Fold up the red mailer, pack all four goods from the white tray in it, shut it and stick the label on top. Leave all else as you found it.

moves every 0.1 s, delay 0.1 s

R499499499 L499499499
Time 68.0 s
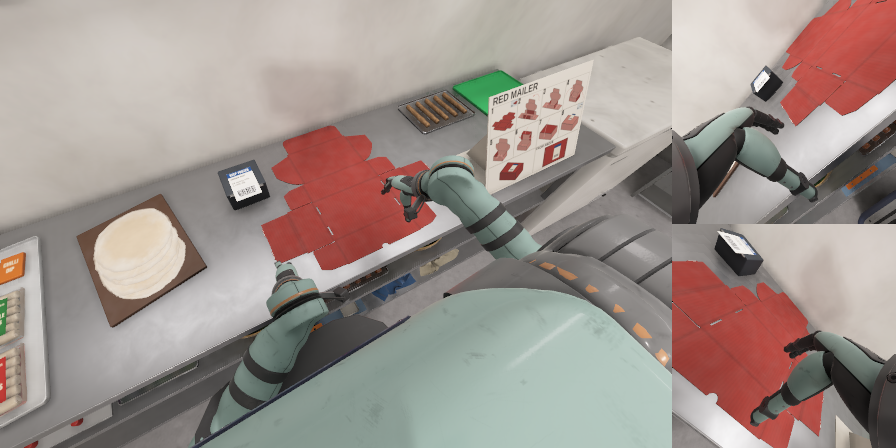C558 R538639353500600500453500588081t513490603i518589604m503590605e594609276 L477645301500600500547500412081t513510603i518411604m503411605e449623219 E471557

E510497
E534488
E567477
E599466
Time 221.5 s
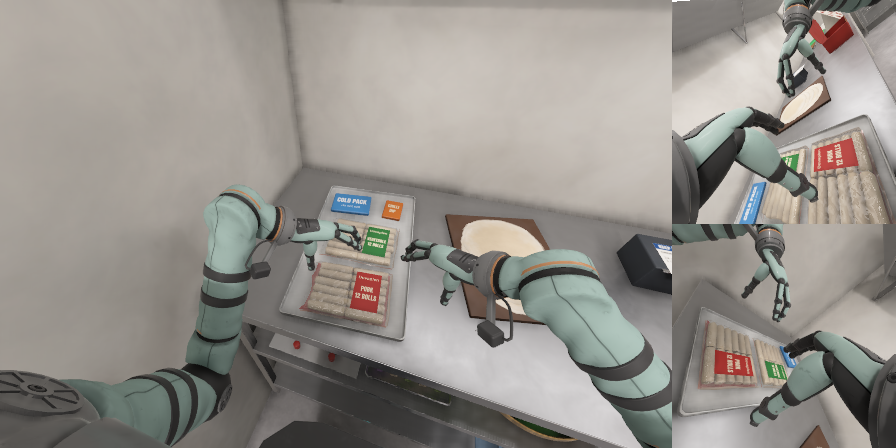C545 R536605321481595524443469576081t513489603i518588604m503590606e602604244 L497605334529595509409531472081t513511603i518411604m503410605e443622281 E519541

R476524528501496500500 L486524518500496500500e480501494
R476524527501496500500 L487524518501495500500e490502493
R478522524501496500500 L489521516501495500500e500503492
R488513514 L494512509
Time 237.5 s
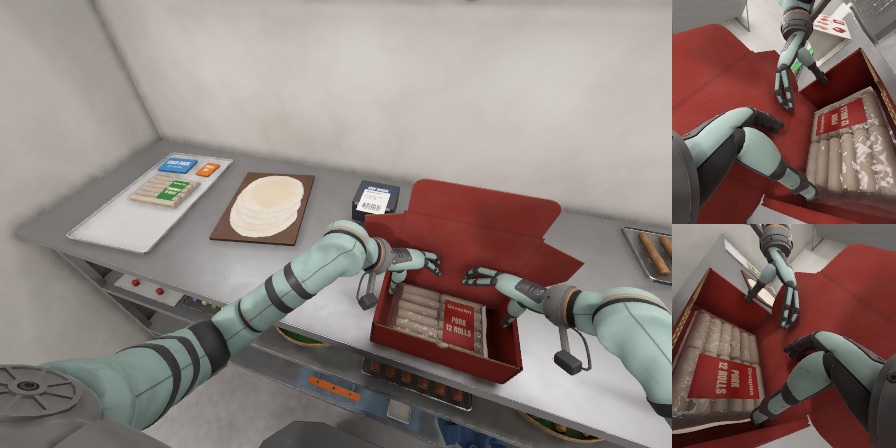C545 R568616316482595525445469578081t513490603i518589604m503590606e613602223 L535614328530595509409531474081t513510603i518411604m503410605e439614296 E519541

R463464490e500494520 L443470498
R458469490e497496523 L444475498
R473481493 L464485498
R491493497
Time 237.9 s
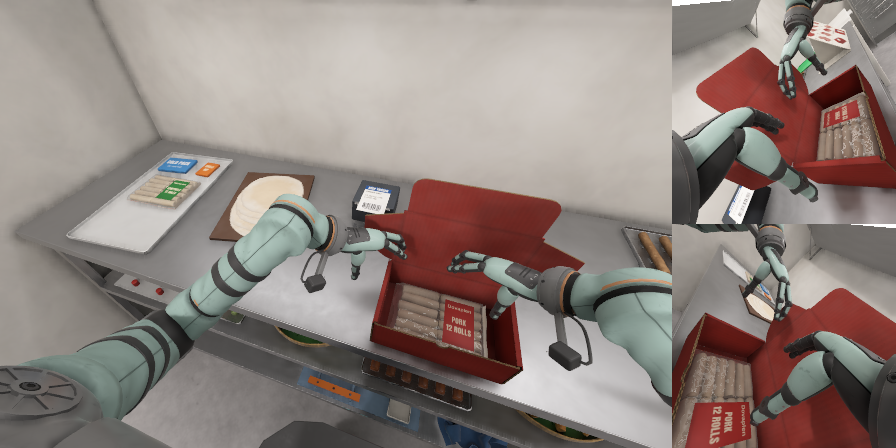C545 R554602313483595525445469578081t513490603i518589604m503590606e613600231 L514602327530595509409532474081t513510603i518411604m503410605e423609297 E519541

hold
hold
hold
hold
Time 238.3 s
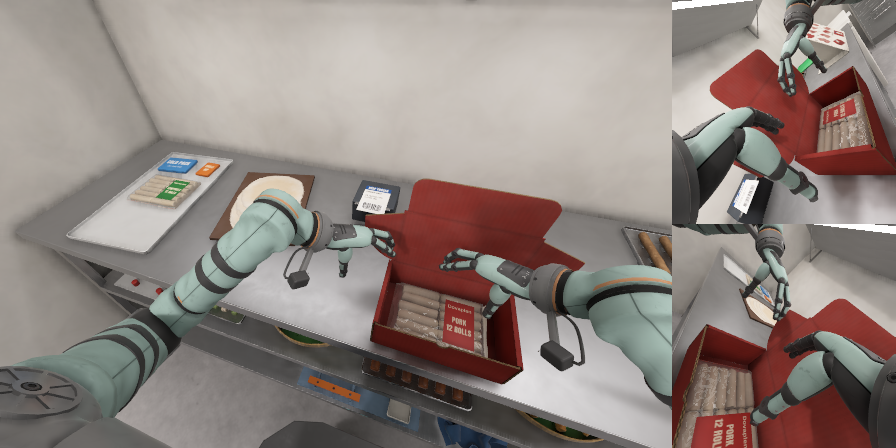C545 R553602313482595525445469578081t513490603i518589604m503590606e613600231 L512602327530595509408531474081t513510603i518411604m503410605e422609297 E519541

L497499499
R498499499 L497499499
hold
hold
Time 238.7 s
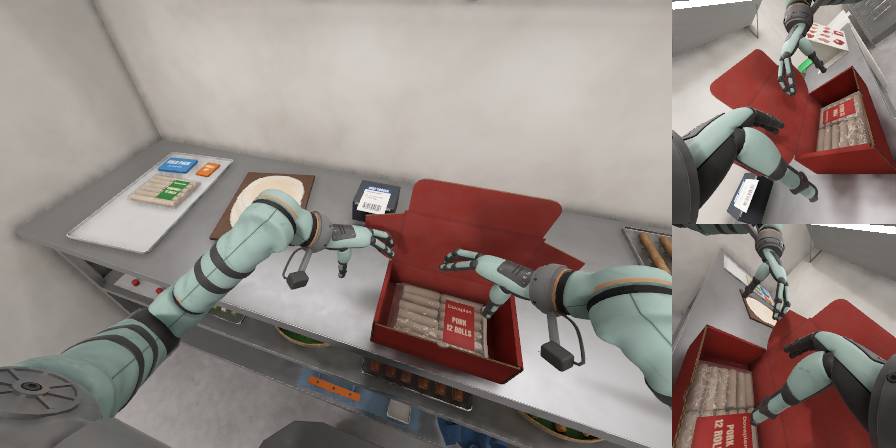C545 R553602313482595525445469578081t513490603i518589604m503590606e613600231 L512602327530595508408531474081t513510603i518411604m503410605e422609297 E519541

R500498499
hold
Le508507495
Le522517487
Le532523481
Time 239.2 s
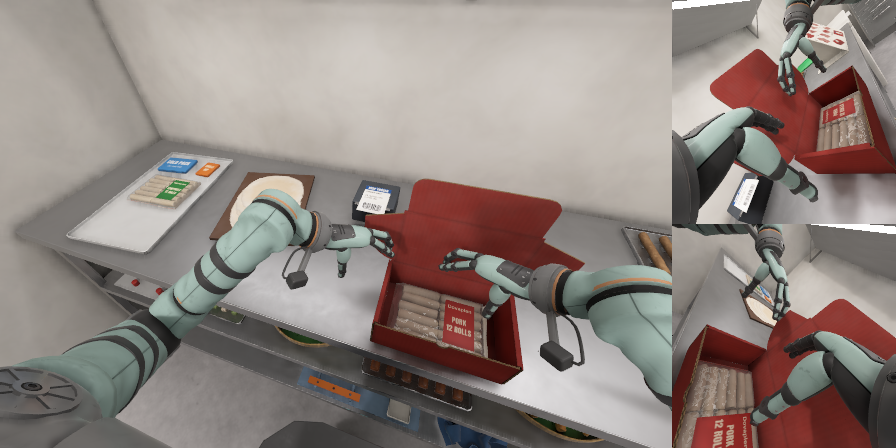C545 R553602313482595525445469578081t513490603i518589604m503590606e613600231 L512602327530595508408531474081t513510603i518411604m503410605e426612294 E519541

Le537522479
Le540518479
Le541515479
Le535509483
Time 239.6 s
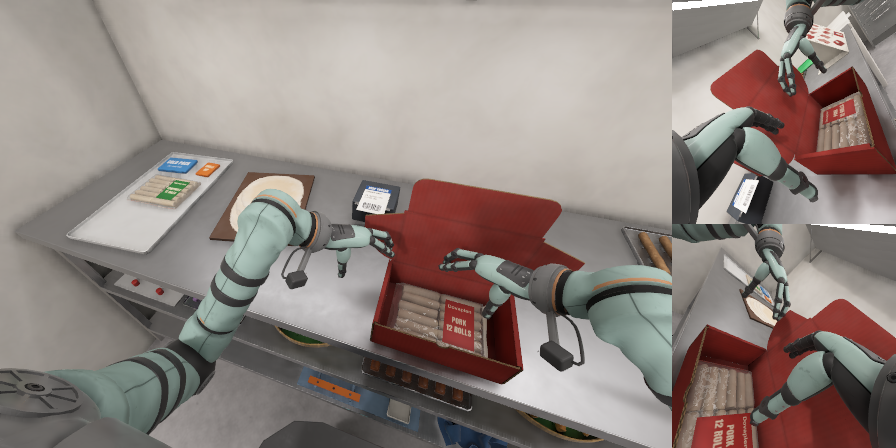C545 R553602313482595525445469578081t513490603i518589604m503590606e613600232 L512602327530595508409531474081t513510603i518411604m503410605e438619287 E519541

hold
hold
hold
hold
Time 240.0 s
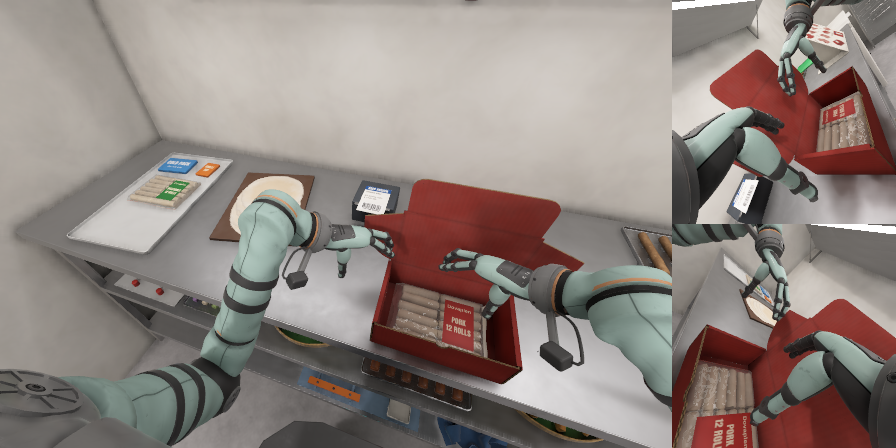C545 R553602313482595525445469578081t513490603i518589604m503590606e613600232 L512602327530595508408531474081t513510603i518411604m503410605e447621282 E519541

B500502500
B500506500
B500512500
B500519500
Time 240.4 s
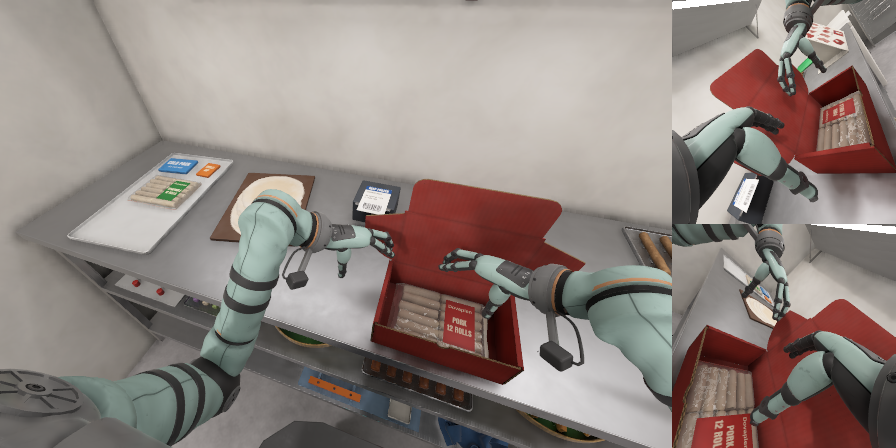C545 R553602313482595525445469578081t513490603i518589604m503590606e611600232 L512602328529595509408531474081t513510603i518411604m503410605e445621283 E519541

B501526500
B501532500
B501538500
B501543500
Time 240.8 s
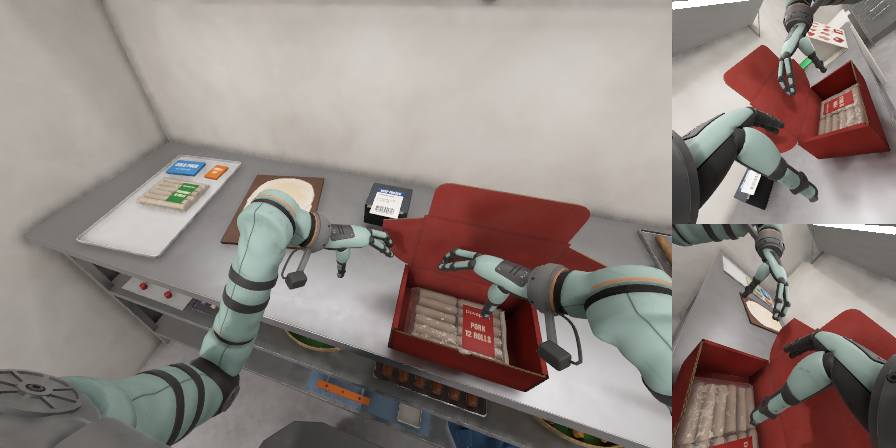C545 R552602313482595525445469578081t513490603i518589604m503590606e612600232 L511602328530595509408531474081t513510603i518411604m503410605e446621283 E519541

B501548500
B501553500
B501557500
B501561501
